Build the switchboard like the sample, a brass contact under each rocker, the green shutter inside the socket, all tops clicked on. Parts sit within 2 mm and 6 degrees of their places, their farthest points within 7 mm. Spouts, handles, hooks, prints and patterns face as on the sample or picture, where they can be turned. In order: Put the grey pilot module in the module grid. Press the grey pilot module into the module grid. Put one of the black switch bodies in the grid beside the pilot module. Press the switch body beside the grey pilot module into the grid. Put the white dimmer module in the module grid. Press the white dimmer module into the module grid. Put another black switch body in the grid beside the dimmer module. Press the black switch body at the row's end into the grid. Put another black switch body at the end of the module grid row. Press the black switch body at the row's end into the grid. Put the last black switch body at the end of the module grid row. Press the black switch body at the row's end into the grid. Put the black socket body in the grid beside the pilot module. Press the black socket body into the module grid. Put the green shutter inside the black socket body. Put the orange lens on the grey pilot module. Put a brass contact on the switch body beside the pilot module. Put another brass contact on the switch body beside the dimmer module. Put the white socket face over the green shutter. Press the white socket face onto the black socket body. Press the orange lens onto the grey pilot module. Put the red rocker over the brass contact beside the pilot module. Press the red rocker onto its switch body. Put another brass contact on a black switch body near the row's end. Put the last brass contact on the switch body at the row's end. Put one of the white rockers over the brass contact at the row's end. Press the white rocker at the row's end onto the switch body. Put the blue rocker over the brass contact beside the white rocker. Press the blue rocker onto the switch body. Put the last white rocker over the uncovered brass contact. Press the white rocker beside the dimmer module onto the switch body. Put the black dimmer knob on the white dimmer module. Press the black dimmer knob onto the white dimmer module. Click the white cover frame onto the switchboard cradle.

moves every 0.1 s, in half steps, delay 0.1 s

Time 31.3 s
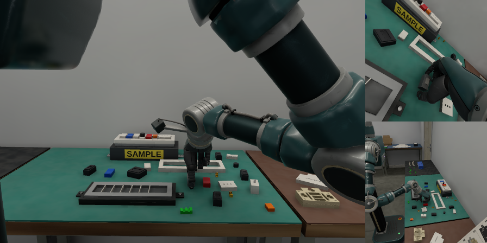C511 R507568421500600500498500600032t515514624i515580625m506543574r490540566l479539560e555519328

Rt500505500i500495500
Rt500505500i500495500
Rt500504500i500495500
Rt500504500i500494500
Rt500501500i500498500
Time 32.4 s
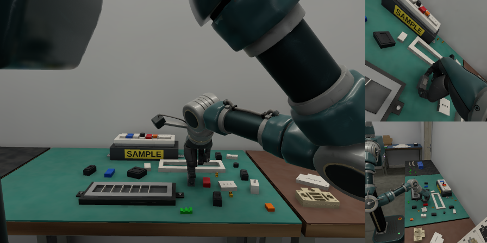C511 R508566421501600500498500600020t515522624i515571625m506543570r490540562l479540556e555519328

Rm500500497r500500497l500500498
Rm500500497l500500498
R497498497m500500497r500501497l500500498
R492488496
R487478492t502518496m500501498r500501498l500501498e508494504
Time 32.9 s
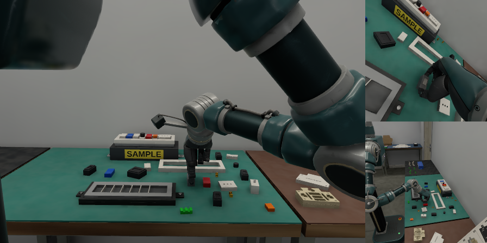C511 R507565421500600500498500600020t515522624i515571625m506543565r490541558l479540553e555519328

R473470484500502500500e503498503
R459468473
R439470462m500501498r499501499l500501499
R425476453500502500500
R420486449
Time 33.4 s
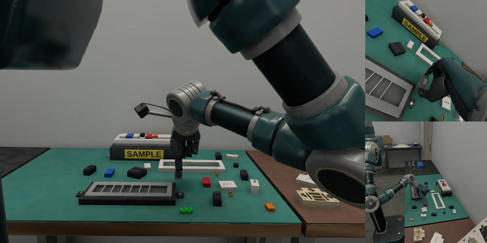C511 R495558413500600500499500600021t515522624i515571625m506545563r490542556l478541551e551523329

R423494452500502500500
R435498458
R449500467500502500500
R465504476
R476506485
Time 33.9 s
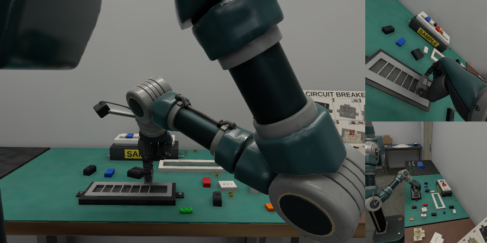C511 R479558404500600500501500600021t515522624i515571625m506545562r490542556l478542551e540531326

hold
R495502497
hold
hold
R499506498
R501514497
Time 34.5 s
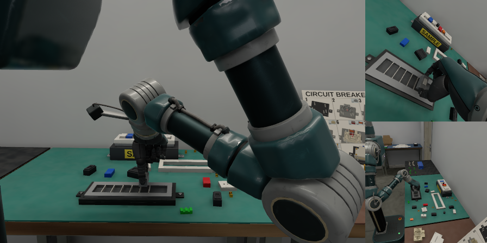C511 R478558403500600500501500600021t515522624i515571625m506545562r490542556l478542551e539531326

R501514496
R499508496
R497504499
hold
hold
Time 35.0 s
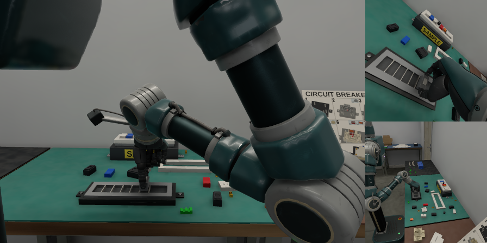C511 R478561403500600500501500600021t515522624i515571625m506545562r490542556l478542551e539531325

hold
R497502499
R497504499
R499506498
R499508498
R499508498
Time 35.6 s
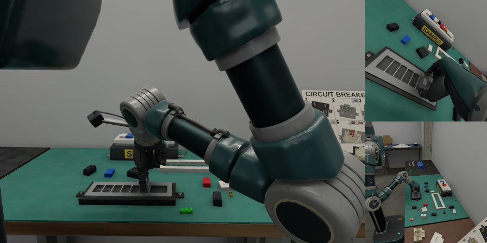C511 R478562403500600500501500600021t515522624i515571625m506545562r490542556l478542551e539531324

R497510499
R497510499
R497508499500500500500
hold
hold
R497504499t501509498i501491498
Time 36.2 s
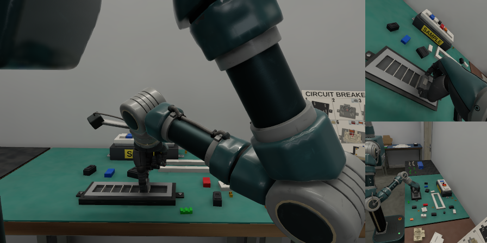C511 R478563403500600501501499600021t515522624i515571625m506545562r490542556l478542551e539531324

R497500499500500500500t499500500i500499500
R497500499t500499500i500501500
R497498499t500499500i500502500
R499492498t500498500i500502500
R497482499t500498500i500502500
R497474499t500496500i500504500m500499504r500500503l500499501
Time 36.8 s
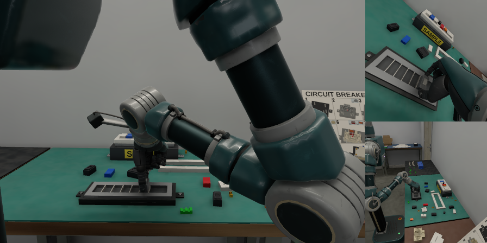C511 R478562403500600501501499600025t514519624i515574625m506545562r490542556l478542551e539531324

R498472501m500498507r500499504l501498505
R497480518m500499508r501497504l500499504e503498527
R497492535499498498500t501499500m500500506r500499505l500499503
R498502539m500500505r500500504l500500502
R498506532r500501503
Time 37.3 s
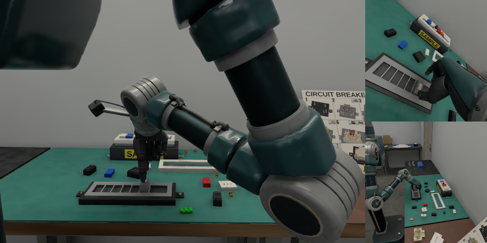C511 R478557408500600501500499600030t515516624i515578625m506543572r490540562l478540556e538531331

R497510518r500500502l501500502
R499516503r500500502
R499522496l500500502
R499532496
R499538498l500500501
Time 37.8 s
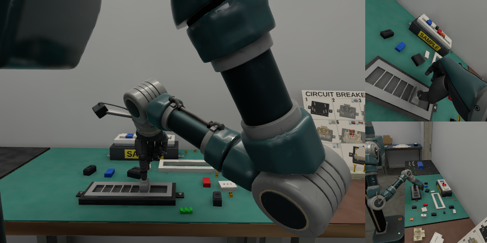C511 R477559411500600501500499600031t515515624i515578625m506543574r490540566l478540559e537532332

R501536497
R501536496
Rt501500502
Rt502500502
hold
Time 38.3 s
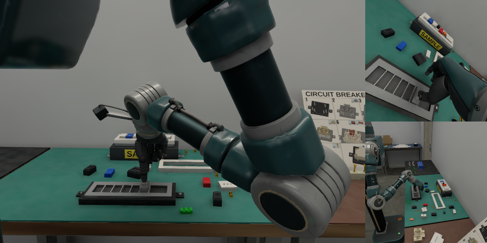C511 R477560411499600499500501600030t514516623i515578625m506543574r490540566l478539559e537532333

R501532496
R501520496t503500502
R501504496
R501492497
R501482497t502496500i500502500
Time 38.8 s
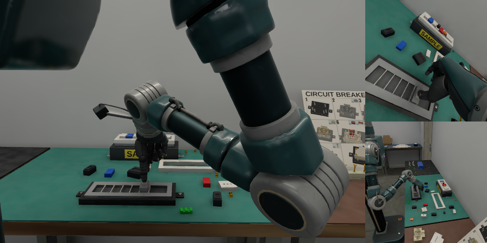C511 R478560411500600499500501600029t515517625i515578625m506543574r490540566l478539559e537532332

R512480492t500497499
R527486487502502499500t499498499
R544494481500504500500
R558500478500504500500t499500500
R571506474500504500500
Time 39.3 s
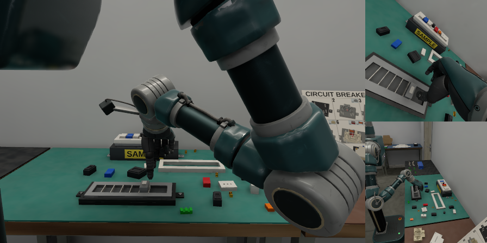C511 R485557408500600500502500600033t516513625i515579625m506543574r490540566l478539559e545527327

R580506469500504500500e576432445
R584506468500504500500e578420444
R585506470500504500500e571414447
R581508471500504500500e562412452
R575506471500504500500e554412459
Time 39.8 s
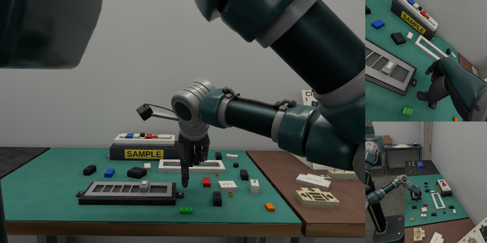C511 R508558401500600500505500600033t515513625i515579625m506543574r490540566l478539559e564507313

R562508477499504498500e539430466
R549508482499504498500e523448475
R532512487500504500500e511468482
R516512492e504484488
R508508497e503492495
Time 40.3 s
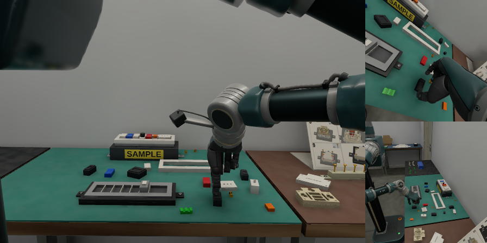C511 R522561395500600500508500600033t515513625i515579625m506543574r490540566l478539559e570495306

R502502499501502497500e501498497
hold
R496500499500500500500
hold
hold
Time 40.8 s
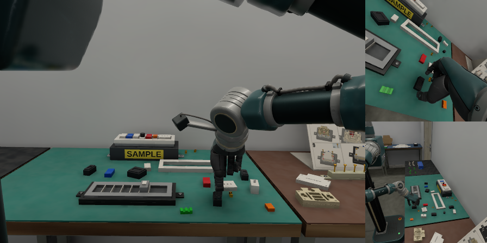C511 R522562395500600500509500600033t515513625i515579625m506543574r490540566l478539559e570495306

hold
hold
R498500501
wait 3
R498506501500502500500
R496514501
R496518501
R498520501
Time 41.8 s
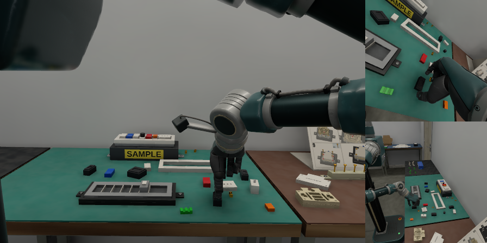C511 R522564396500600500510500600033t515513625i515579625m506543574r490540566l478539559e569497306

R497520499
R497518499
R498516501
R498514501
R497508499
